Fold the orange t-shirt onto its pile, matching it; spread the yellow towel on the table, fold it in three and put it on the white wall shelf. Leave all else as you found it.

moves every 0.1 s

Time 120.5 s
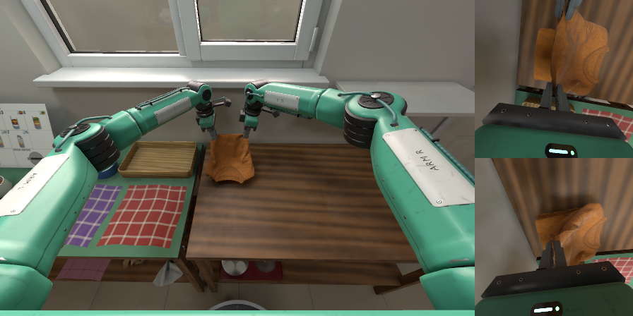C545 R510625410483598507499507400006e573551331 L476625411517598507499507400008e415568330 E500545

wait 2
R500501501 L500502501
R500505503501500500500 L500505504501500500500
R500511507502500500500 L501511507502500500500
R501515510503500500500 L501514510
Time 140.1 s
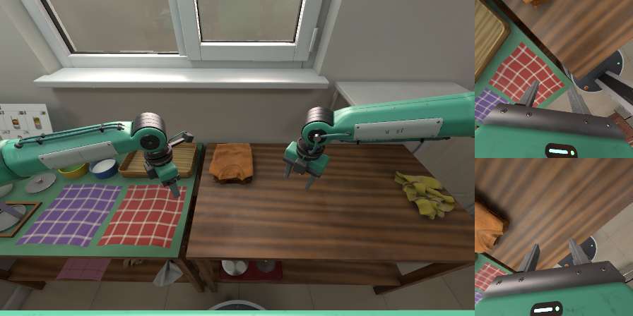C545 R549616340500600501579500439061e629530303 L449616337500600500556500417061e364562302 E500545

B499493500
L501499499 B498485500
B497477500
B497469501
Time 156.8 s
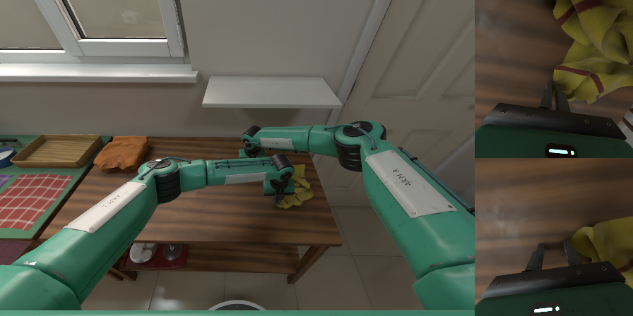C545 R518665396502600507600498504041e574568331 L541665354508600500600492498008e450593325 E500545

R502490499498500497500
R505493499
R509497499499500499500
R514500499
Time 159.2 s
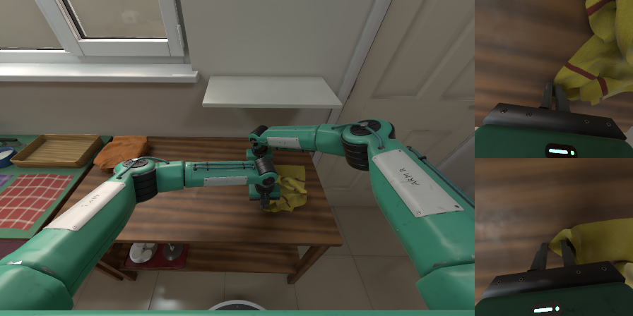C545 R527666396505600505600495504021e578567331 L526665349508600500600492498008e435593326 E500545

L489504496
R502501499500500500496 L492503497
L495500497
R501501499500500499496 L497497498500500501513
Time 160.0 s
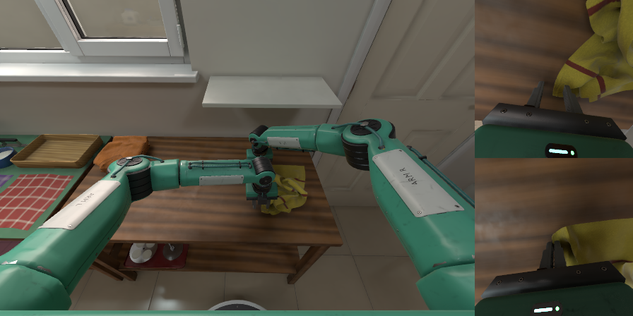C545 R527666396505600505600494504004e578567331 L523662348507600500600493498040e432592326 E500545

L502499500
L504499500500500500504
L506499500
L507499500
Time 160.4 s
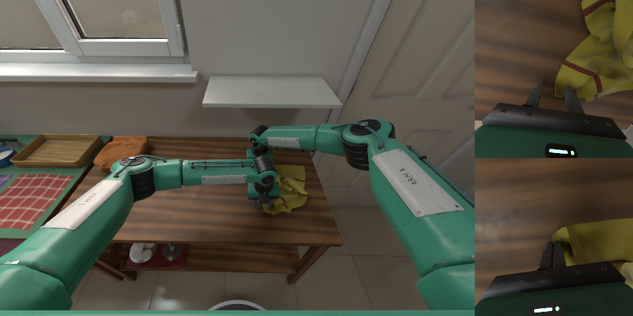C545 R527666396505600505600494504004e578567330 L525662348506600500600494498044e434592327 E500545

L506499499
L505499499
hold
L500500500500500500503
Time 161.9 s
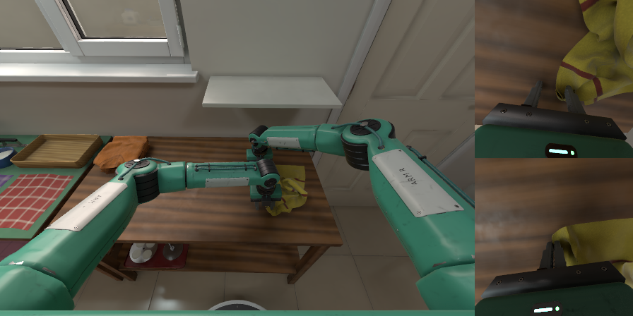C545 R527666396505600505600494504004e578567331 L527665348506600500600494498047e436594326 E500545

hold
hold
L499503498499500499495
hold
hold
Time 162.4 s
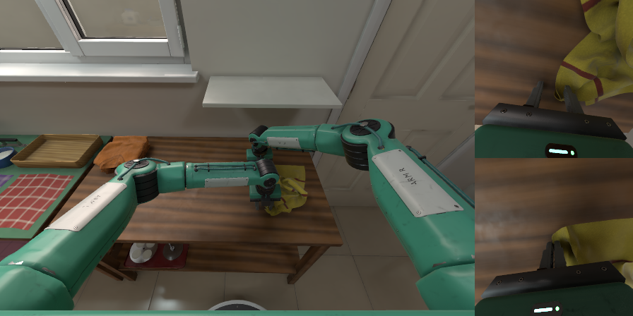C545 R527666396506600505600494504004e578567331 L527665348507600500600493498043e436594326 E500545

hold
L501503498500500500494
hold
L502503498500500499495
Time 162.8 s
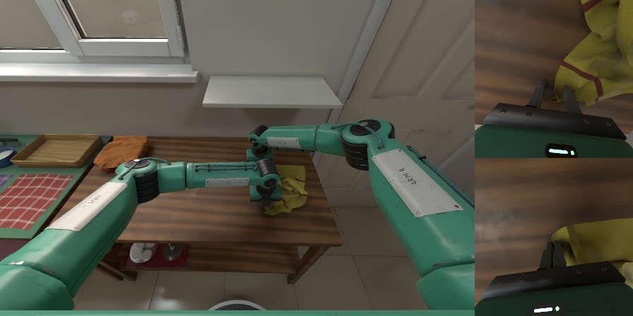C545 R527666396506600505600494504004e578567331 L527665348505600501600495498034e436594326 E500545

hold
L503503498499500498494
Le501500500
L502503498500500499494
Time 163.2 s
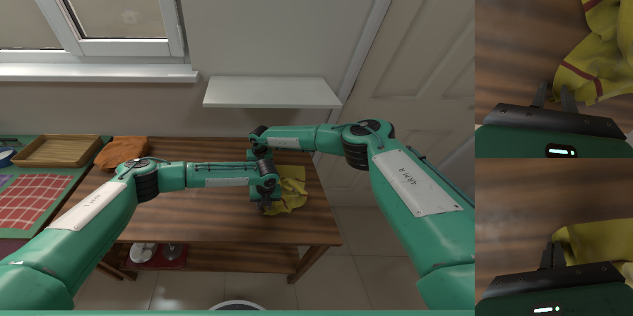C545 R527666396506600505600494504004e578567331 L527665348506600500600494499024e436593326 E500545

L502503498500500499500
L502503498500500499494
hold
L502502498499500499494
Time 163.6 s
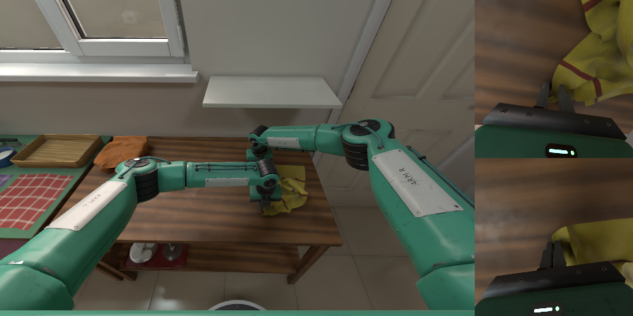C545 R527666396506600505600494504004e578567331 L527665348506600501600494499014e436593326 E500545

hold
R500502499500500501495 L500503499500500499493
L500503499500501500493
hold
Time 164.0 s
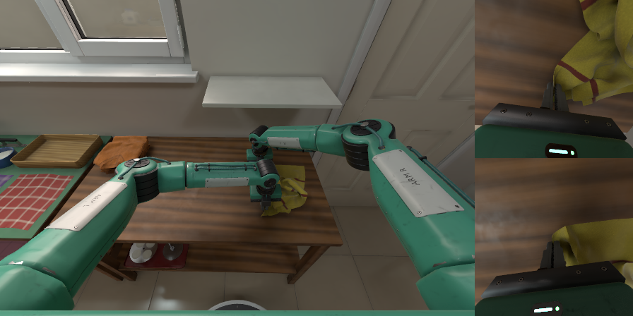C545 R527666396505600505600495504002e578567331 L527665348507600500600493499005e436593326 E500545

L499503499500500500500
hold
hold
hold
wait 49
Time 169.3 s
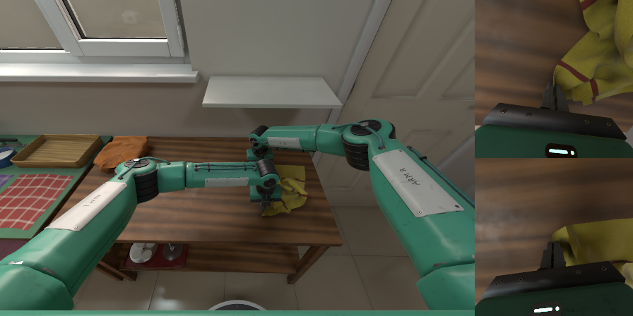C545 R527666396505600505600495504002e578567331 L527665348507600500600493498005e436593326 E500545

R499501497500503500500 L497501498500502501500
R499499495499505501500 L496498496500505502500
R499495492498506502500 L493494493500506503500
R498492490498506502500 L491489490501506503495
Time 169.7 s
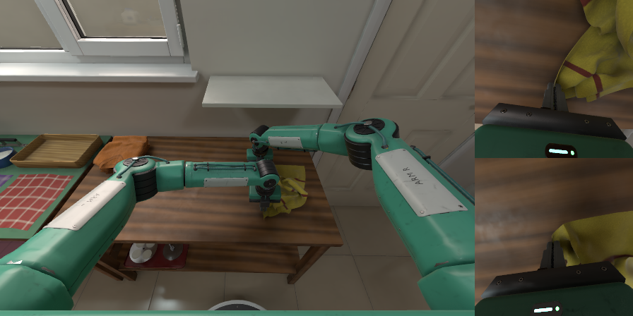C545 R527665394504600504600496498002e580567330 L526664346505600499600495493003e435592326 E500545

R498488488499507501500 L489485488501506502500
R497486486499507501500 L487483487500506502500
R497485485499506502500 L486482486500505502500
R498484485499506502500 L485481487500505502500
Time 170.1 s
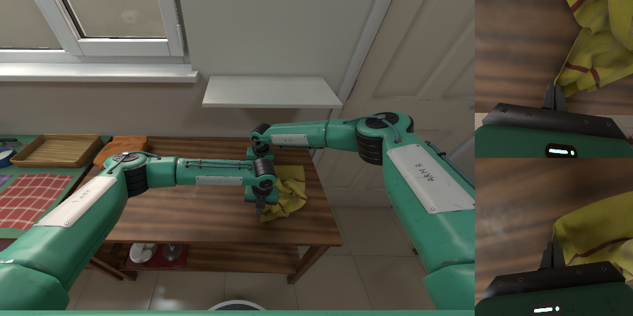C545 R526660389501600502599499488002e584562330 L520657340502600500599498484002e430589327 E500545

R498484484498506502500 L485480487500506502500
R499483484498507501500 L485481488500507502500
R500483485499510501500 L485481489500510501500
R501482485500513500500 L483481490500512501500e484485502
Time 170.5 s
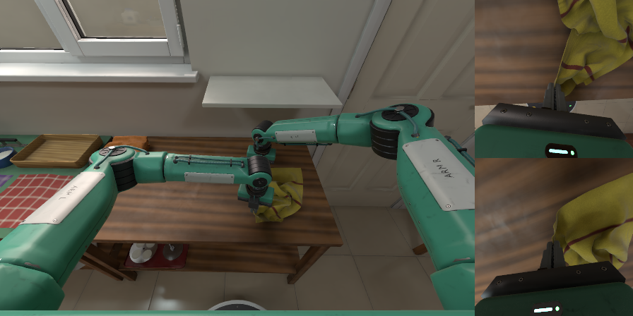C545 R526653383500600500597500476002e589557329 L514649336500600501596500472002e424584328 E500545

R503480485500514500500 L481480489500514500500e483483502
R504479484500514500500 L480479489500514500500
R506477483499514500500 L479478489499515500500
R506476483499514500500 L478477489499514500500
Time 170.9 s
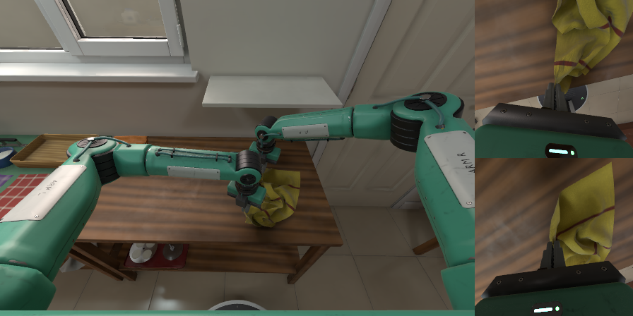C545 R528644376500600500590500456002e595550327 L506640332500600500588500453002e416577329 E500545

R507475482500515500500 L477477490500514500500
R506474481500515500500 L477477491500514500500
R506474481500514500500e514480492 L477476492500515500500
R505474480499514500500e512480492 L477476493500515500500
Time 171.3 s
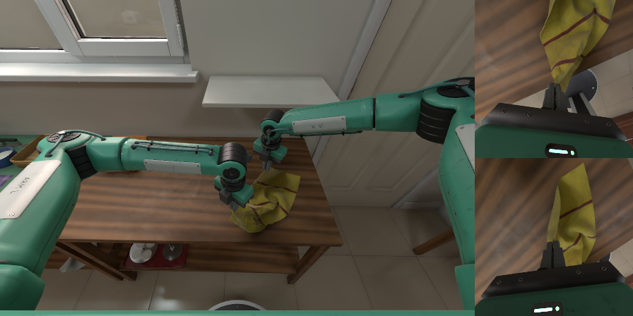C545 R530635370500600501580500440002e602541323 L497631329501600500578500438002e406571327 E500545

R504475480499514500500e511481492 L477477495500514501500
R502475480500514500500 L478477497500514501500
R501475479500514500500 L478476499500514500500
R499474476499514500500 L478476499499514500500
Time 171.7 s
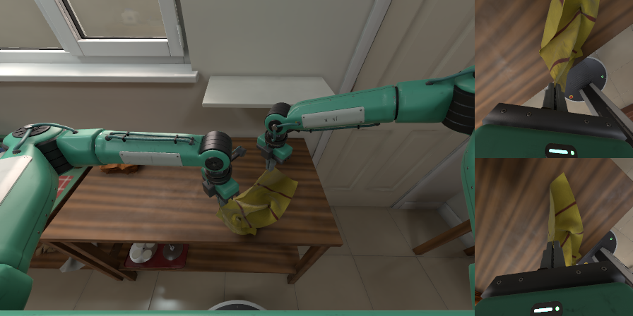C545 R531623361500600500564500424002e606533320 L487621328500600501562500421002e397564324 E500545

R498472473499514500500 L477474500499514500500
R497470470500514500500 L476472500500515500500
R496469468500514500500 L476472500500515500500
R496469467500514500500 L476472501500514500500
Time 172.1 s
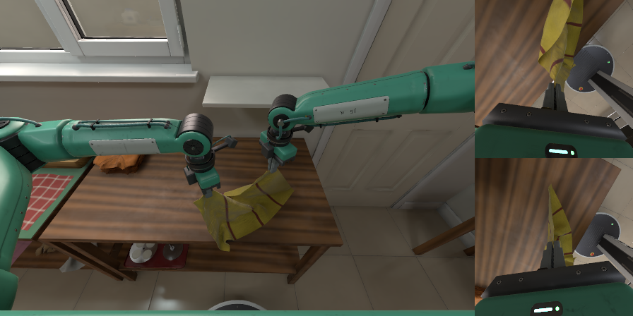C545 R530611348500600501547500412002e610525315 L477609328500600500544500410002e387558320 E500545

R496470468499513500500 L476472501500514500500
R496471469499513500500e503479489 L477473501500514500500e480484486
R496472470499514500500e502479489 L478475501500515500500
R496474472500514500500e502481490 L480476501500515500500
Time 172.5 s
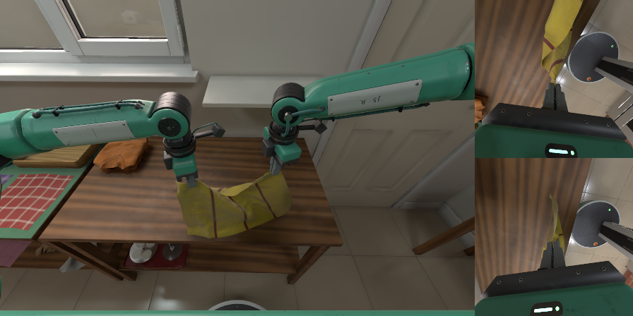C545 R528599336500600500529500404002e612515310 L468599329501600500524500403002e378551314 E500545

R497479476500513500500e502485492 L484480500500514500500
R497483480500513501500e502487492 L487484500500514500500
R498488485499514501500 L490489500500514500500
R499491491499513500500 L494492500500513500500
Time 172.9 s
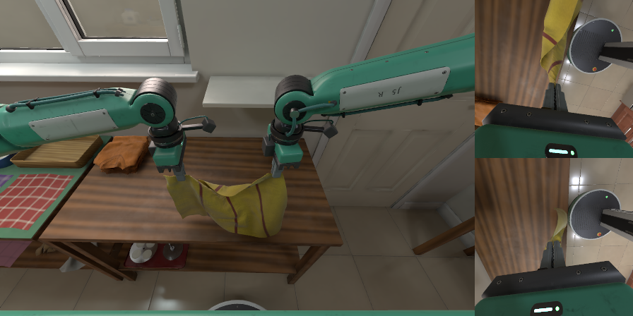C545 R527593329500600500510500401002e613509307 L462593329501600500504500400002e373549311 E500545

R500495495500508500500 L498495500501509500500
R500498498500503500500
hold
hold
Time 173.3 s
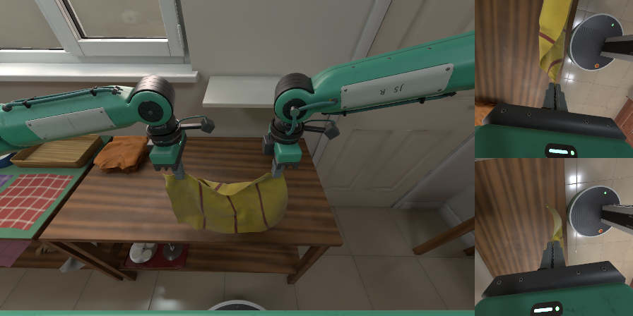C545 R527592328500600500505500400002e613508306 L462592329501600500498500400002e373549310 E500545

hold
hold
hold
L501500499
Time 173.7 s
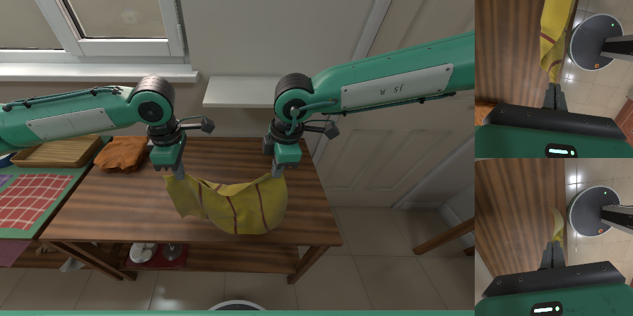C545 R527592328500600500505500400002e613508306 L462592329501600500498500400002e373549310 E500545

hold
hold
hold
hold
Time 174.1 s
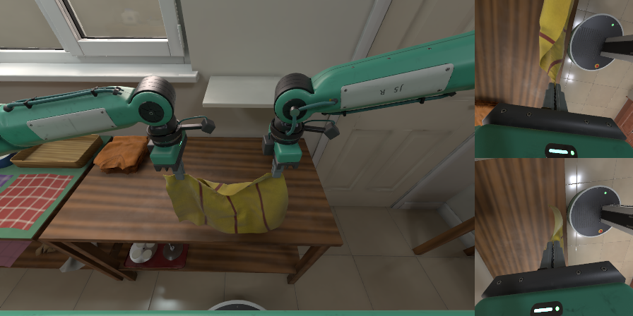C545 R527592328500600500505500400002e613508306 L462592329501600500498500400002e373549310 E500545

hold
hold
hold
hold
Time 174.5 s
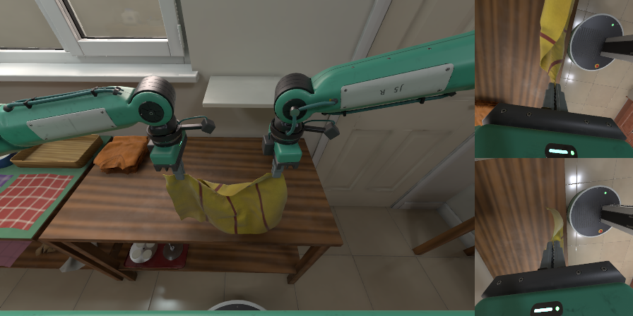C545 R527592328500600500505500400002e613508306 L462592329501600500498500400002e373549310 E500545

hold
hold
hold
hold
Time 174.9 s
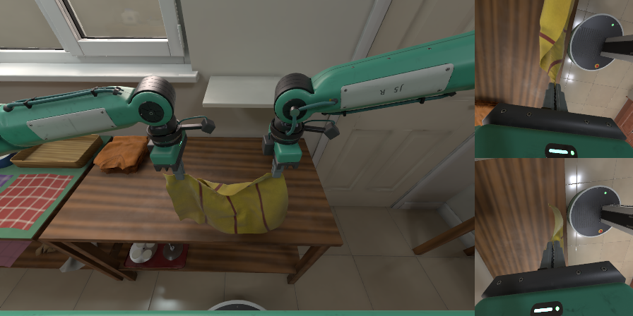C545 R527592328500600500505500400002e613508306 L462592329501600500498500400002e373549310 E500545

hold
hold
hold
hold
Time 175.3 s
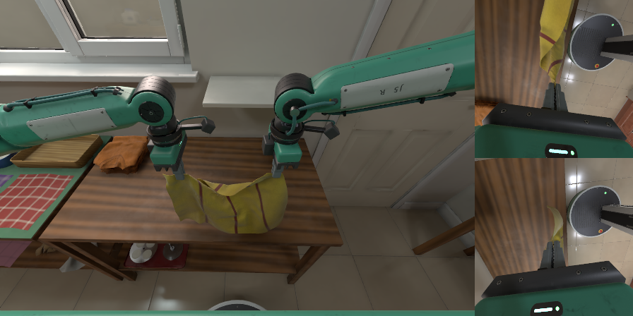C545 R527592328500600500505500400002e613508306 L462592329501600500498500400002e373549310 E500545

hold
hold
hold
hold
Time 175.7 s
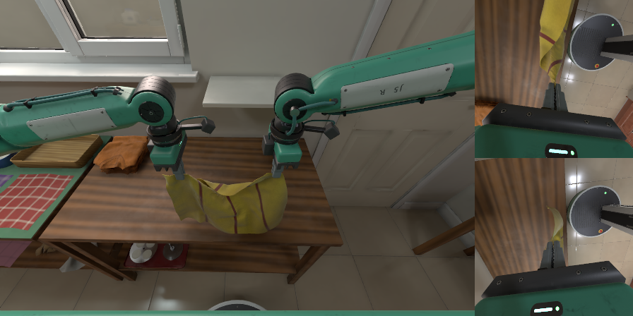C545 R527592328500600500505500400002e613508306 L462592329501600500498500400002e373549310 E500545

hold
hold
hold
hold
hold
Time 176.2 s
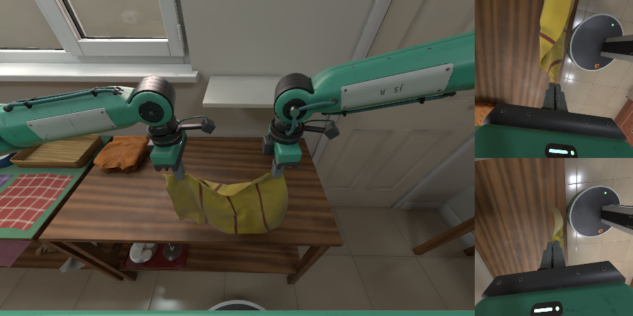C545 R527592328500600500505500400002e613508306 L462592329501600500498500400002e373549310 E500545

hold
hold
hold
hold
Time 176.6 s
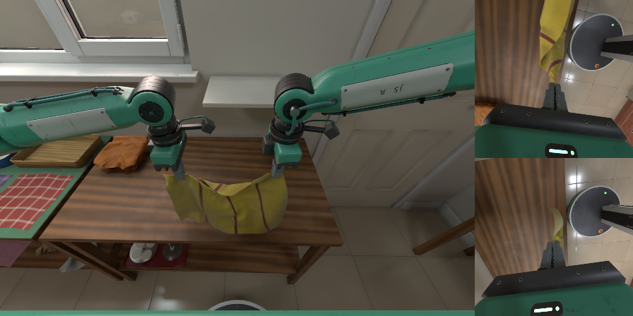C545 R527592328500600500505500400002e613508306 L462592329501600500498500400002e373549310 E500545

hold
hold
R500500496500499500500 L498499496
R500500494500498500500 L496500494
R500501490500497500500 L492501490
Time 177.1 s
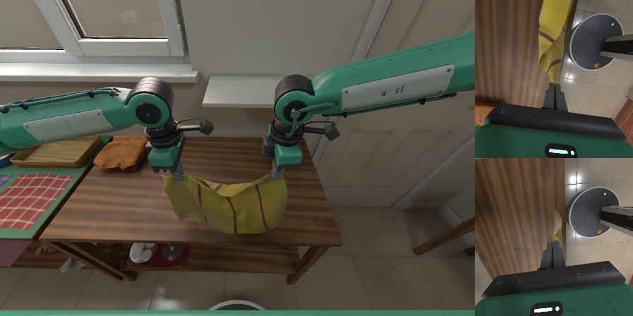C545 R527593327500600500507500400002e613508306 L461593328501600500498500400002e372549309 E500545

R500501487500497500500 L489501487
R500502484500497500500 L486501484
R500502482500497500500 L485501483
R500502481500496500500 L484502482
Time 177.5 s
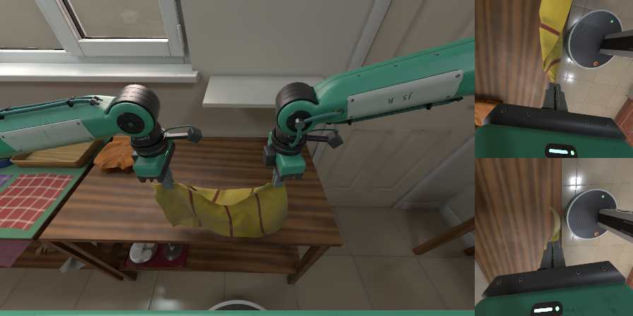C545 R527594321500600500512500401002e614508306 L455594322501600501498501400002e367550304 E500545

R500502482500497500500 L485502482
R500502483500497500500 L486502483
R500501485500497500500 L488501486
R501501489500497500500 L491501489
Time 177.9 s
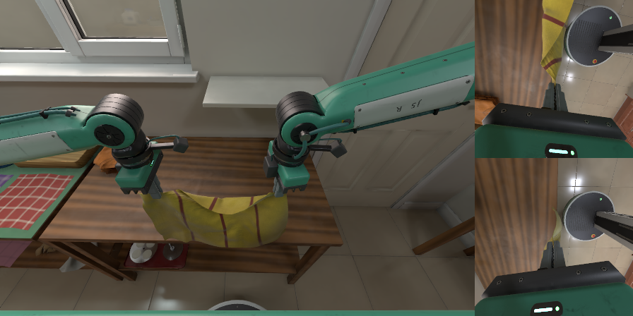C545 R527595315500600500517500401002e614508305 L449595316501600501498501400002e361551298 E500545

R501500493500497500500 L494500492499500501500
R501500496
hold
hold
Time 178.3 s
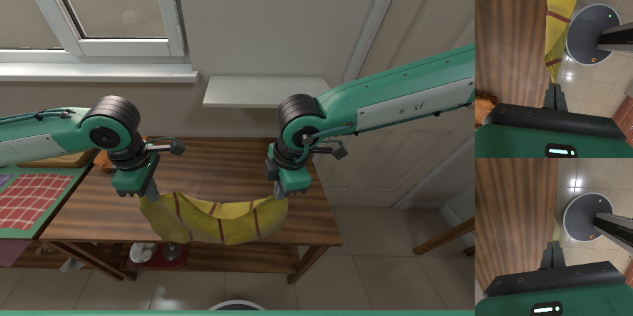C545 R527595313500600500519500402002e614508305 L448595315500600500499500400002e359551296 E500545

hold
hold
hold
hold
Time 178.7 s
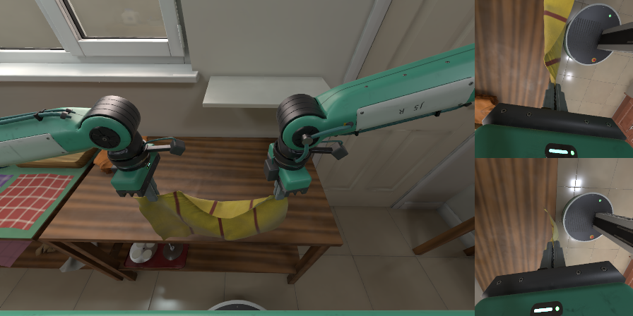C545 R527595313500600500519500402002e614508305 L448595315500600500499500400002e359551296 E500545

hold
hold
hold
hold
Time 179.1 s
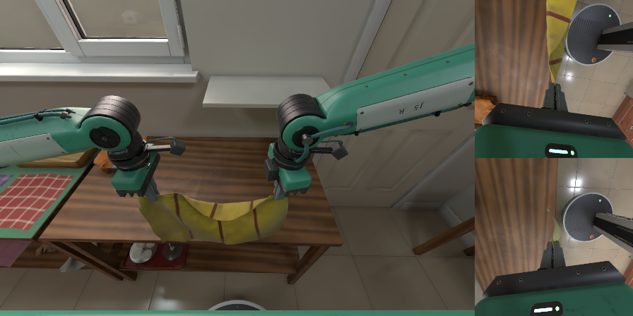C545 R527595313500600500519500402002e614508305 L448595315500600500499500400002e359551296 E500545

hold
hold
hold
hold
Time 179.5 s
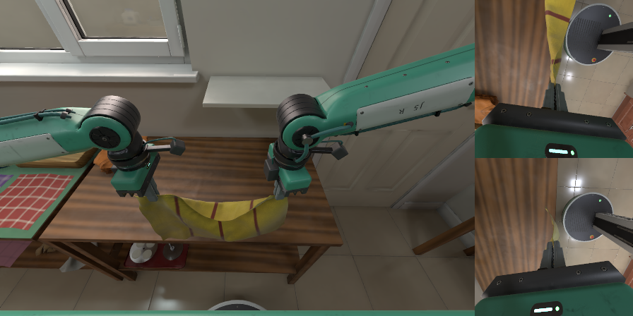C545 R527595313500600500519500402002e614508305 L448595315500600500499500400002e359551296 E500545

hold
hold
hold
hold
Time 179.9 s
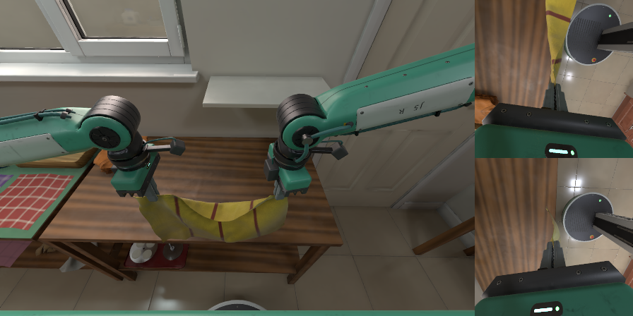C545 R527595313500600500519500402002e614508305 L448595315500600500499500400002e359551296 E500545

hold
hold
hold
hold
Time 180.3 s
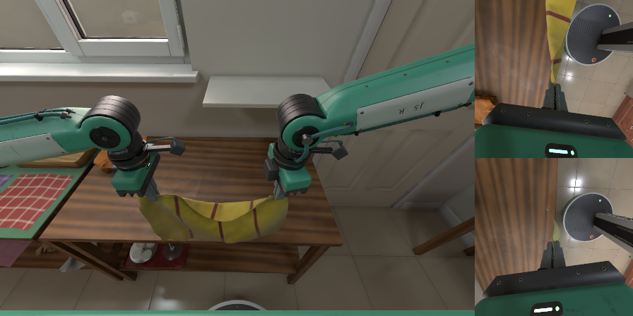C545 R527595313500600500519500402002e614508305 L448595315500600500499500400002e359551296 E500545

hold
hold
hold
hold
